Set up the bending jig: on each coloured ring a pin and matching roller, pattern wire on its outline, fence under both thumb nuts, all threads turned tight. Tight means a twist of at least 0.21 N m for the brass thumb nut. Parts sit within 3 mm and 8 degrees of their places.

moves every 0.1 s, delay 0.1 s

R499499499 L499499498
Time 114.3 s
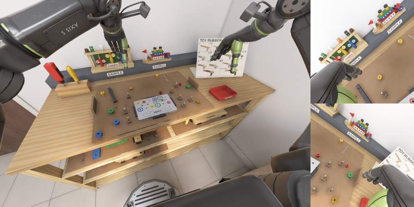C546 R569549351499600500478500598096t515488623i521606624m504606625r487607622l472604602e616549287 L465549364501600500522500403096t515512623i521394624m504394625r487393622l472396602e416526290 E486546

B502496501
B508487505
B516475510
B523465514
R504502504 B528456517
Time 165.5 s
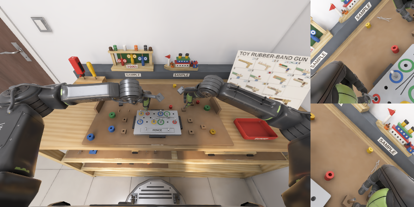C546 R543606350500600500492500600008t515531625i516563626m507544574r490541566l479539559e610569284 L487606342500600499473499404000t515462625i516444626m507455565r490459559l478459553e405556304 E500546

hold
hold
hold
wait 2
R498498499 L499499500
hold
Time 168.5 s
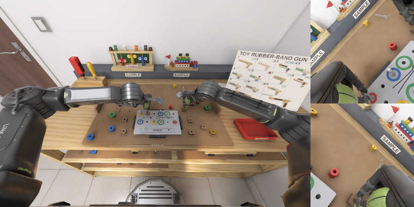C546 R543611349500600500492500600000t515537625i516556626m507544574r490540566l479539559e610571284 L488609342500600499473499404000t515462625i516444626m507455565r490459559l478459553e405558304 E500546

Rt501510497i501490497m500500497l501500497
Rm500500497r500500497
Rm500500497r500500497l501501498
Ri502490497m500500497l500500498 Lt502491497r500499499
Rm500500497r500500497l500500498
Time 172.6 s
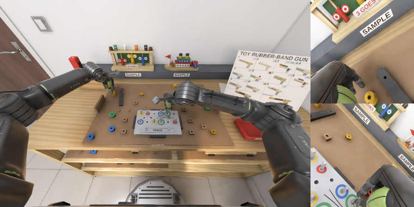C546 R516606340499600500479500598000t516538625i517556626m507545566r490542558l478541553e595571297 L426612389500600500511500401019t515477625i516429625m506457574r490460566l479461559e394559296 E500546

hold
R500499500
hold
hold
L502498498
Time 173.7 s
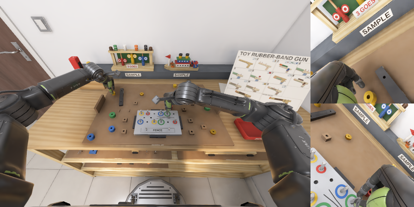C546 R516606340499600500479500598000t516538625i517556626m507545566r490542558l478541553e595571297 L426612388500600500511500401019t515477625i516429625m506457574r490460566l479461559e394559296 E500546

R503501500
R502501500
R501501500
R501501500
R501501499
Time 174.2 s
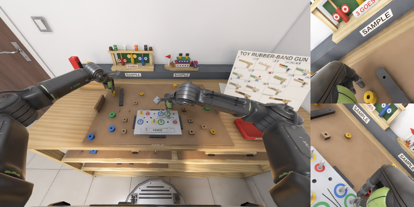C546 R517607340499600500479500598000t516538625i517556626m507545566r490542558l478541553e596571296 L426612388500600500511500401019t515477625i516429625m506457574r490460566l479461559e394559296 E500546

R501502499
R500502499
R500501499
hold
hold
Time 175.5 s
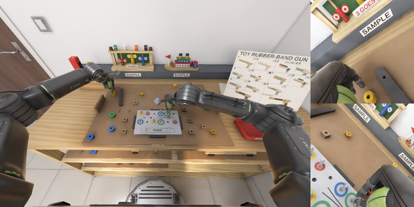C546 R517609340499600500479500598000t516538625i517556626m507545566r490542558l478541553e596572296 L426612388500600500511500401019t515477625i516429625m506457574r490460566l479461559e394559296 E500546

R501504499
Rt501506498i500494498r499500500l501500500
R500500499t500498500i497502500r500500499l500500499
Rt501496500i497504500
Rt501494500i499505500
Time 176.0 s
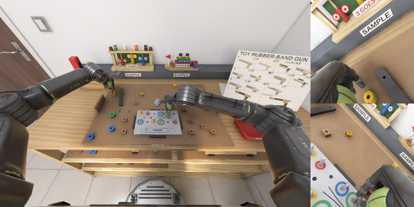C546 R517610340499600500479500598000t515537625i517557627m507545566r490542558l478541553e596573295 L426612388500600500511500401019t515477625i516429625m506457574r490460566l479461559e394559296 E500546

Rt500493500i499507499m500499504r500499503l500500502
Rt499496500i499504499m500499505r500497503
Rm500501504r500499506l501499505
Rt499501500i499500500m500501503l501499504
Rm500500502l501499504
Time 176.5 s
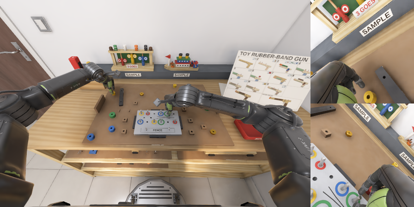C546 R517610340499600500479500598008t515531625i516563626m507544570r490540562l478540556e596573295 L426612388500600500511500401019t515477625i516429625m506457574r490460566l479461559e394559296 E500546

R501498499m499500502r500500502
R501494499i500499500r500500502
R501488499m500500502l500500501
R500484499
R501483501t500496499i499504499
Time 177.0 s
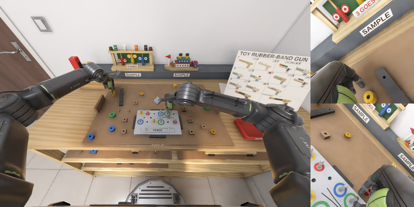C546 R517607340499600500479499598007t515531625i515562626m506544573r490540566l479539559e596572296 L426612388500600500511500401019t515477625i516429625m506457574r490460566l479461559e394559296 E500546

R507487513500496499500t500493500i499507500m500499501
R513494526500492499500 L500500499
R516508531500489500500t500496500i500504500 L500505499
R516519529500488500500 L499510499
R510521517500491500500 L499510499
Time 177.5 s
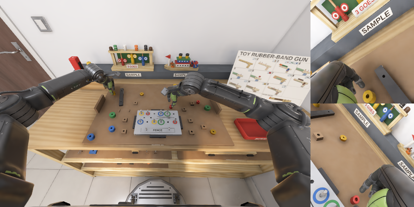C546 R523605352500600500467500594016t515525625i515568625m506543575r490540566l479539559e598569295 L426614388500600500511500401019t515477625i516429625m506457574r490460566l479461559e394560296 E500546

R504516505500495500500 L500507499
R501508499
R501501499501500500500
R500499499
Lt500493500i499504500
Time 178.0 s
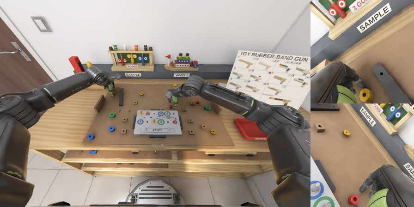C546 R524611355500600500460500592016t515524625i515569625m506543574r490540566l479539559e599572293 L426616388500600500511500401019t515477625i516429625m506457574r490460566l479461559e394561296 E500546

hold
Lt500493500i500505500
Lt500494500i500505500
Lt500495500i500505500
Lt501493498i501507498
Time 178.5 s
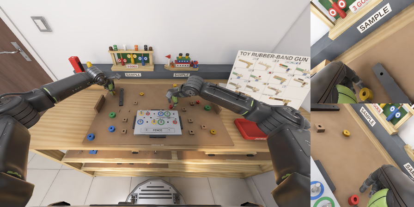C546 R524611355500600500460500592016t515524625i515569625m506543574r490540566l479539559e599572293 L426616388500600500511500401010t515470625i515433626m506457574r490460566l479461559e394561296 E500546

Lt502481493i503519493m500500498r500499498l500500498
Lt503470487i505530487m500500497r500500497l501500497
Lt504468485i506531486
L500499499t504468485i505531486m500500497r500500497l501499497
Lt506469486m500500497r500500497
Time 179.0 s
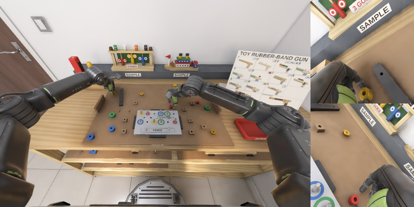C546 R524611355500600500460500592016t515524625i515569625m506543574r490540566l479539559e599572293 L426616388500600500511500401006t513467624i516435625m506457571r490460563l479461557e394561295 E500546

Lm500500497l500500498
Lm500500497r500500497l500500498
R501500499
R500505499 Lm500500497r500499497l500499498
R500510499
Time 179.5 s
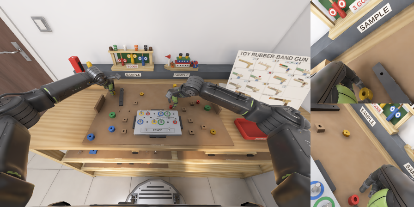C546 R524612355500600500460500592016t515524625i515569625m506543574r490540566l479539559e599572293 L426616388500600500511500401007t515468624i515435625m506457567r491460559l479460553e394561296 E500546

R500510499
R500507499e500501500 Lm500499498r499499498l500499498
R500504499
R501500499
Lm500499499r500498499
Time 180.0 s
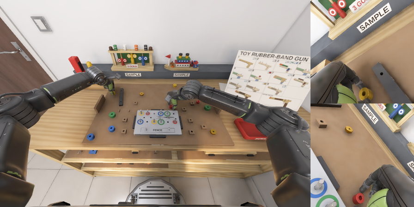C546 R524616355500600500460500592016t515524625i515569625m506543574r490540566l479539559e599574293 L426616388500600500511500401007t515468624i515435625m506456563r490459556l478458551e394561295 E500546

Rt500507500i500496500
hold
Ri500496500
Rt500505500i500496500
Rt500505500i500496500
Rt500501500i500499500
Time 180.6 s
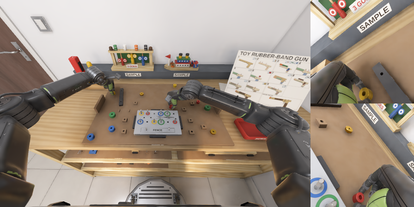C546 R524616355500600500460500592008t515531625i515565625m506543574r490540566l479539559e599574293 L426616388500600500511500401008t515468624i515435625m506455563r490457556l478458551e394561295 E500546

Rt502512496i502488496m500500499r500500499l500500499
Rt503524490i504476490m500500497r500500497l500500497
Rt504532485i506469485l501500497
Rm500500497r500500497
Rt503530486i506469486m500500497r500500497l501501498
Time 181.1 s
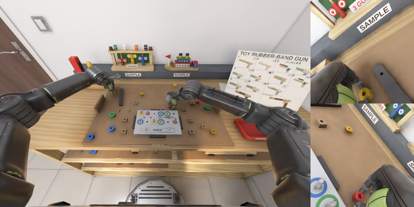C546 R524616355500600500460500592003t515535624i515562625m507543572r490540563l479539557e599574293 L426616388500600500511500401008t515468624i515435625m506455563r490457556l478458551e394561295 E500546

Rm500500497l500500498
Ri506469485m500500497r500500497l500500498
Rm500500497r500500497l500500498
R500496499
R500491499m500500497r500501497l500501498
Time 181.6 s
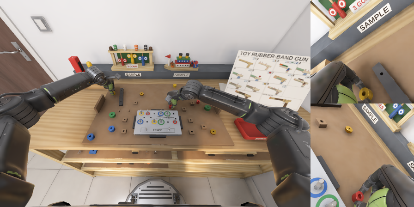C546 R524616355500600500460500592003t515535624i516562625m507544567r490540559l479540554e599574293 L426616388500600500511500401008t515468624i515435625m506455563r490457556l478458551e394561295 E500546

R496479498
R490470495501501500500m500500497l500501498
R476471488501502501500t505523489i504480490m500501498r499501499
R462478482501503501500t505522489l500501499
R454487479501503500500t501496503i498506504m499500510r500499509l500498508e467495520
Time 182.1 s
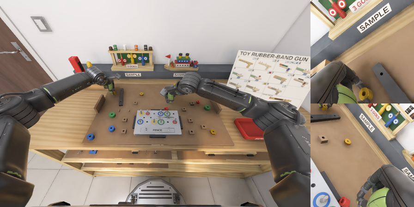C546 R516604351499600501462499593000t514544621i517552622m507544564r490541557l478541551e596570296 L426616388500600500511500401008t515468624i515435625m506455563r490457556l478458551e394561296 E500546

R452494478501503500500t501498503i499505503e464497519
R454497478501503500500i499503503r500499508
R464498482501502500500t501502501i500498501m500500503
R483499491i500495500
R497499497t501504499i501493498
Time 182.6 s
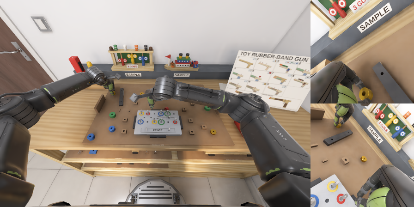C546 R494602342500600503467497594000t515542624i516556626m506544574r490540566l478539559e578569306 L426617388500600500511500401008t515468624i515435625m506455563r490457556l478458551e394561295 E500546

Rt502517494i503482493m500500498r500500498l501500498
R503499500m500500497r500500497l501501497
R510498502500498500500t500508498i501493498m500500497l502501497
R520498505500496500500t501503499i501497499m500500497r500500497l501501497
R532499509499493500500t501503498m500500497r500500497l500500498
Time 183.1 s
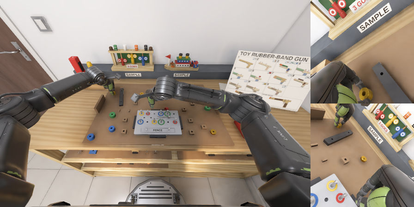C546 R496602343500600503465497594000t515543625i516554626m506544571r490540563l479540557e578569305 L426617388500600500511500401008t515468624i515435625m506455563r490457556l478458551e394561295 E500546

R539501511498491500500m500500497l500500498 Lt506468486
R537507510499491501500r500501498l500500499
R529512508499492500500
R516512504499495500500t500504499r500501500
R505509501500498500500
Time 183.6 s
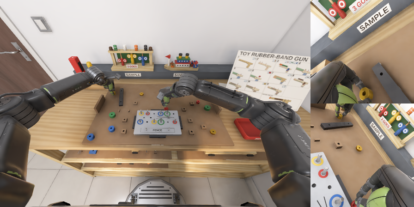C546 R513606348500600500451500587000t515542624i517554626m506544568r490541560l479540554e594570297 L426616388500600500511500401008t516468624i515435625m506455563r490457556l478458551e394561296 E500546

R500505499
hold
hold
R501500499
R500506499t500503498
R500512498
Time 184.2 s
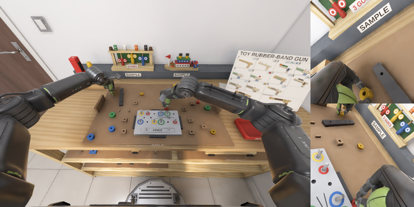C546 R513608348499600500450499587000t515542624i517554626m506544568r490541560l479540554e596572296 L426616388500600500511500401008t516468624i515435625m506455563r490457556l478458551e394561295 E500546

R500511498
R501507499
R502502500i501497499
R503499501
R504498502
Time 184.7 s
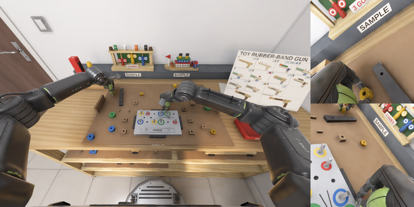C546 R514613348500600500450500587000t515542623i517553626m506544568r490541560l479540554e596574295 L426616388500600500511500401008t516468624i515435625m506455563r490457556l478458551e394561295 E500546

R504497502
R504497502t501509497i501492497m500500501l500500501
R504498501t502522491i503480490m500501500 Lt503468486
R504498501t504532484i505469482m500501498r500501499l500501499
R504498501t505532484i506469482m500500497r500501498l500501498
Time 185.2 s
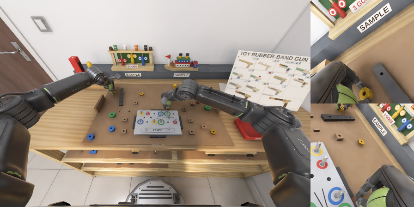C546 R515612349499600500451499587000t514543623i517552625m506544568r490541560l479540555e597574295 L426616388500600500511500401008t516468624i515435625m506455563r490457556l478458551e394561296 E500546

R504494501t506531484m500500497r500501497e501494501
R503490501m500500497l500501498e500492502
R502489500i506469482r499501498l500501498
R501490500t507522490i505476488m500500497r499501497l500501498
R501493499t506513494i503485493m500501497l500501498
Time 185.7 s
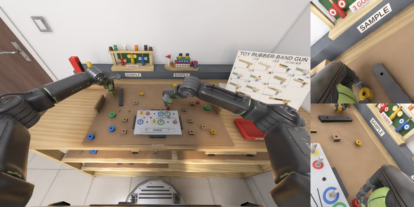C546 R517609350499600500451499587000t510547622i517552625m506544564r490542557l478542552e597571295 L426616388500600500511500401008t516468624i515435625m506455563r490457556l478458551e394561296 E500546

R501497499t505504498i502493498r500501498l500501498
Rt503499500i500499500
Rt502496501m500500502r500500501l501499501
Rt503498500m500499504r500499503l501498503
Rm500499505r500498504l501498504
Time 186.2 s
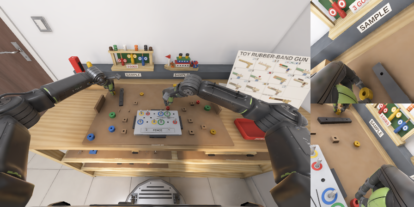C546 R517608350499600500450499587000t511546622i519551625m506545561r490543555l478543550e598571295 L426617388500600500511500401008t516468624i515435625m506455563r490457556l478458551e394561296 E500546

R501499500500496500500t503497500i500502500m500499504r500499503 L500497499
R503498502500490500500t503489502i500509502m500499505r500499504l501499504 L500494499
R504498503500487500500t503480502i499518502m500499507r500500504l500499503 L502486497500501500500
R504500503500485500500t502480501i498518501m500500507r500499503l500500503 L506475495500502500500
R504501502500485500500t501487500i498511499r500500502l500500503 L514470488500504500500
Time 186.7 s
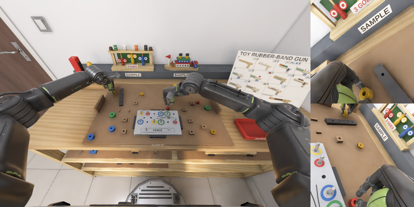C546 R518608351500600500440500580001t513535623i519560627m506543569r490541561l479540556e599570294 L426614388500600500510500401008t516468624i515435625m506455563r490457556l478458551e394560295 E500546

R504502502500485500500t501495500i498504499r500500502l500500502 L526474477500506500500
R503503501500485500500r500500502 L534483469501506500500
R502504500500485500500r500500502l500500501 L538491466501506500500
R501505500501486500500t501501501i499500500 L539496465500507500500
R500506500501488500500r500499501 L540498465500507500500
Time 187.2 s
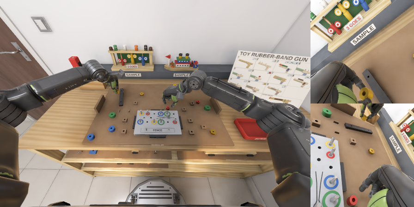C546 R519609352500600500419500559019t514523623i516570626m506544574r490541564l478540558e599571294 L440603376500600501500501400008t516468624i515435625m506455563r490457556l478458551e390556292 E500546

R500504499500492500500r500499501l501499501 L540498465500506500500
L540498465500506500500
L539498465500507500500
L539498465500507500500
L538498467500506500500
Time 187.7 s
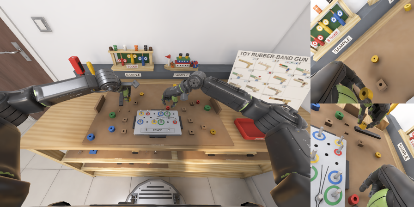C546 R519611353500600500413500549018t515524624i515570626m506544574r490540566l479539560e598572294 L462603356500600502488502401008t516468624i515435625m506455563r490457556l478458551e391556294 E500546

L537499468500506500500
Rt500501500 L529501474500505500500
L516505485
L507505493
L502502497499501500500
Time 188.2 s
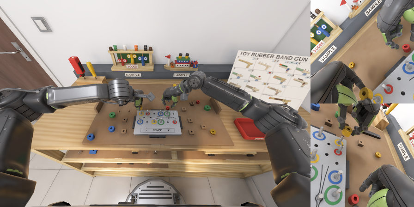C546 R519611353500600500413500549017t515525624i515570626m506544574r490540566l479539560e598572294 L478604342499600502479502402008t516468624i515435625m506455563r490457556l478458551e398557299 E500546

Lt503469486
hold
hold
hold
hold
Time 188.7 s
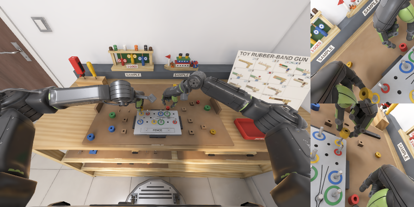C546 R519611353500600500413500549017t515525624i515570626m506544574r490540566l479539560e598572294 L479604341499600502478501402008t515468624i515435625m506455563r490457556l478458551e399557299 E500546

L499499499
hold
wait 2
L499501499
L499502499
L499502499
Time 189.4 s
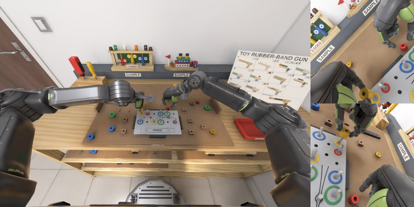C546 R519611353500600500413500549017t515525624i515570626m506544574r490540566l479539560e598572294 L479605341499600501478501402008t515468624i515435625m506455563r490457556l478458551e398557299 E500546

R500500499 L499501500
R499505498 L499501500
R499510498 L499501500
R499510498 L500501499
R500507499 L501502499
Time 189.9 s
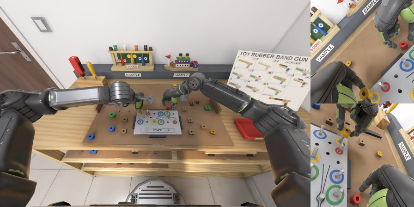C546 R519614352500600500413500549017t515525624i515570626m506544574r490540566l479539560e598574294 L478606342499600501478501402008t515468624i515435625m506455563r490457556l478458551e398558299 E500546

R500503499
L500500499
hold
Rt500505500i500493500
hold
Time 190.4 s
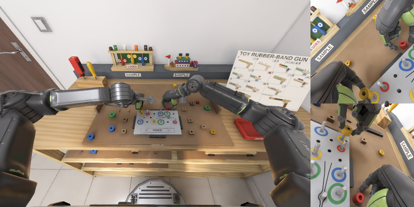C546 R519616352500600500413500549017t515525624i515570626m506544574r490540566l479539560e598575294 L478607342499600501478501402008t515468624i515435625m506455563r490457556l478458551e398558299 E500546

Ri500493500
Rt500504500i500492500
Rt500504500i501493500
Rt500500499i500496499
Rt501512496i502485494m500500499r500500499l500500499
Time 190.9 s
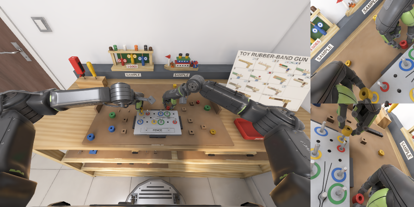C546 R519616352500600500413500549008t515530625i516561627m506544574r490540566l479539560e598575294 L478607342499600501478501402008t515468624i515435625m506455563r490457556l478458551e398558299 E500546

R500500499t503525490i505474488m500500497r500500497l500500497
Rt504534485i507468483l501500497
Rm500500497r500500497
Rm500500497r500500497l501501497
Rm500500497
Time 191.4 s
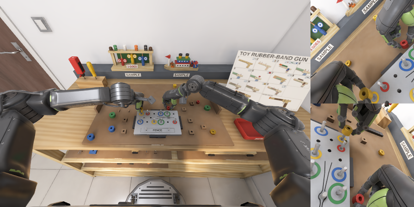C546 R519616352500600500413500549005t515531624i516559625m506544571r490540563l479539557e598575294 L478607342499600501478501402008t515468624i515435625m506455563r490457556l478458551e398558299 E500546

Rm500500497r500500497
Rm500500497r500501497l500500498
hold
Rt503532486m500500497r500501497l500500498
L500500499
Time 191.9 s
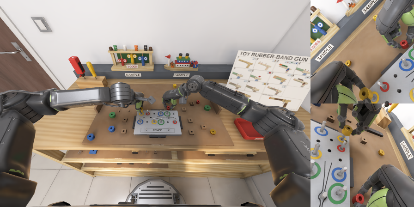C546 R519616352500600500413500549005t515531624i516559625m506544567r490541558l479540553e598575294 L478607342499600501478501402008t515468624i515435625m506455563r490457556l478458551e398558299 E500546

L500506499
Rt504532486m500501497r499501499l500501499 L500512499
L500513499
L500511498t503476491i504524491
Rr500502499l500501499 L500506499t501492498i501509498
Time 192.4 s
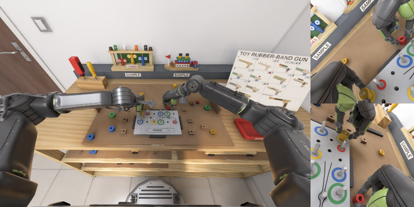C546 R519616352500600500413500549006t515531624i516559625m506545563r490542556l478541552e598575294 L478612342499600501478501402008t515468624i515435625m506455563r490457556l478458551e398561299 E500546

Lt500501500i500499500
Lt500503500i500497500
Lt500504500i500496500
Li500497500
Lt500504500m500500501r500501501l500500501
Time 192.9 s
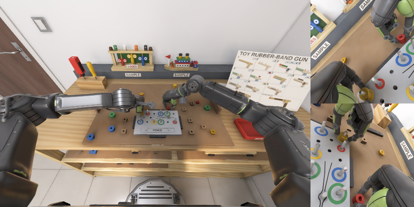C546 R519616352500600500413500549006t515531624i516559625m506545562r490543556l478542551e598575294 L478613342499600501478501402014t515472624i515431625m506455563r490457556l478458551e398562299 E500546

Li500501500m500501505r500502504l500501504
Lt500503500i500501500m500500506l501503504
Lm500500506r500502507l500501504
L500498499m500500504r500501505
L500491499m500499503r500500504l500500502
